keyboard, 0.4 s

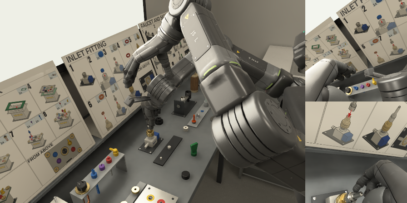R -44 538 749, 0 100 0, -35 0 94, 10, tips 16 31 124, 15 66 124, 6 45 72, -9 40 65, -21 40 58. L -22 289 601, 0 100 0, 97 0 -23, 96, tips 15 12 123, 21 -106 124, 4 -106 125, -13 -107 122, -28 -104 102. Base. Camera 638, -3 51 86, 100 6 0

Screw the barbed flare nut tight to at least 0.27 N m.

R> x5 thumb -17 7 0 index 15 -6 0
